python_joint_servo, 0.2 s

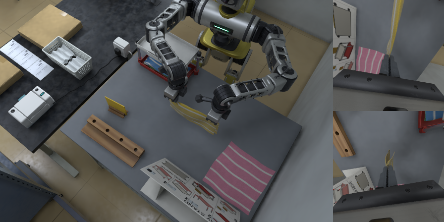R joints 102 6 -81 56 -85 105 -33, 529 -27 246, 1 0 -100, -100 9 -1, 2. L joints 106 26 -89 66 100 -103 -54, 540 166 245, 0 0 -100, -100 8 0, 3. Torso joints 336. Base. Camera 1036 213 1236, -39 -22 -89, -48 88 -1
right.servo_j([1.789, 0.100, -1.416, 0.974, -1.491, 1.833, -0.581])
right.gripper.move(0.002)
left.servo_j([1.846, 0.456, -1.552, 1.149, 1.747, -1.796, -0.939])
left.gripper.move(0.003)
torso.move(0.336)
base.move(0.000, 0.000, 0.000)

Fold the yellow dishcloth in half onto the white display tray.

right.servo_j([1.878, 0.130, -1.481, 0.997, -1.376, 1.844, -0.592])
right.gripper.move(0.000)
left.servo_j([1.898, 0.453, -1.537, 1.181, 1.786, -1.842, -0.866])
left.gripper.move(0.006)
